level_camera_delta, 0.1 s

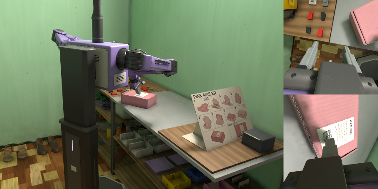R -5 543 1795, 26 87 42, 44 -50 75, 0. L -220 424 1910, 27 85 45, 46 30 -83, 59. Base. Camera 649, 1 30 95, 100 -4 0

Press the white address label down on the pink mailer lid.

R500512500500500500501 L500499499500500500500 B500500500
